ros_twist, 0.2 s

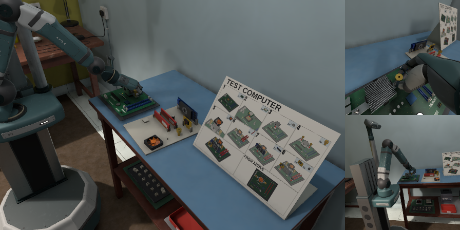R 222 520 66, -32 45 -83, 86 51 -6, 17, tips 16 30 124, 21 64 125, 4 60 125. Base. Camera 1206 -12 735, -64 49 -59, 61 79 0

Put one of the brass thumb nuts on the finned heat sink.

twist: {linear: {x: -0.002, y: 0.002, z: 0.003}, angular: {x: -0.40, y: -0.62, z: 0.76}}
gripper: {position: 0.023}
thumb: {thumb_x: 0.000, thumb_y: -0.007, thumb_z: 0.001}
index: {index_x: 0.000, index_y: 0.003, index_z: 0.000}
middle: {middle_x: 0.000, middle_y: 0.008, middle_z: 0.000}
cmd_vel: {linear: {x: 0.000, y: 0.000}, angular: {z: 0.00}}
